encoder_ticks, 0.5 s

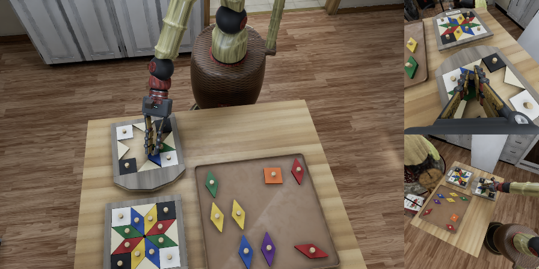R joints 28 1 33 109 107 17 56, 625 -229 67, 71 -7 -70, -9 -100 1, 13. Torso joints 64. Base. Camera 1160 16 1025, -54 -7 -84, -11 99 -1
2366,2054,2419,3284,3266,2236,2681,13,64,0,0,2048

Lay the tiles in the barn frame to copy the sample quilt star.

2368,2055,2423,3280,3268,2238,2677,0,64,0,0,2048
